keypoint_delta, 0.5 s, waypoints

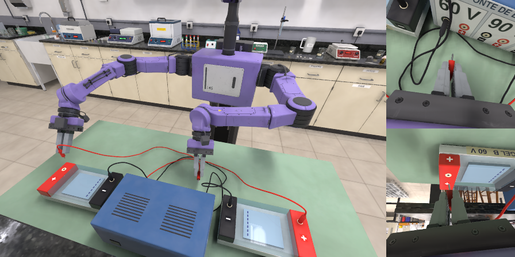R -478 449 469, -8 74 -67, 99 12 1, 11. L 26 513 420, -5 84 -54, -99 1 11, 11. Base. Camera 583, 0 59 80, 100 -1 0

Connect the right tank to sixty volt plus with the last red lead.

R495530489506485485484478480 L496518447489499506467500502 B500500500
